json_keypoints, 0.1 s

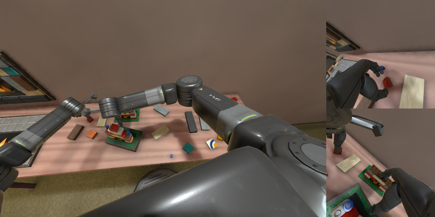R 460 75 112, -7 2 -100, 98 -17 -7, 91, tips 15 -6 124, 24 100 125, 6 100 123, -10 40 66, -21 39 60. L 585 286 50, -1 0 -100, -87 -50 1, 43, tips 14 -18 124, 24 -76 125, 6 -76 126, -9 -40 66, -21 -39 60. Base. Head -20 54. Camera 60 -23 664, 55 -20 -81, -34 -94 0
{"right": {"points": [468.3, 72.7, 231.3, 406.0, 84.0, 115.3, 514.9, 65.7, 107.8], "thumb": [14.9, -5.7, 124.1], "index": [24.1, 99.8, 125.5], "middle": [5.5, 100.0, 123.2], "ring": [-10.2, 40.2, 66.1], "little": [-21.0, 39.4, 59.7]}, "left": {"points": [586.4, 286.3, 169.7, 558.0, 270.2, 50.0, 612.9, 301.5, 49.4], "thumb": [14.4, -17.5, 124.3], "index": [23.7, -75.6, 125.3], "middle": [6.1, -75.7, 125.6], "ring": [-9.4, -39.9, 66.2], "little": [-20.8, -39.5, 59.8]}, "base": [0.0, 0.0, 0.000], "head": [-0.350, 0.943]}

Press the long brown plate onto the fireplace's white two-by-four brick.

{"right": {"points": [465.4, 72.3, 211.8, 400.1, 83.6, 97.5, 508.6, 65.6, 87.1], "thumb": [15.6, -6.6, 124.5], "index": [23.6, 99.6, 124.8], "middle": [6.0, 100.1, 125.0], "ring": [-10.1, 40.3, 66.4], "little": [-20.9, 39.5, 58.9]}, "left": {"points": [586.5, 285.9, 169.6, 558.0, 269.9, 49.9, 612.8, 301.0, 49.3], "thumb": [14.5, -17.5, 124.3], "index": [23.6, -75.7, 125.3], "middle": [6.0, -75.8, 125.5], "ring": [-9.5, -39.9, 66.2], "little": [-20.6, -39.5, 59.9]}, "base": [-0.1, -0.1, 0.000]}
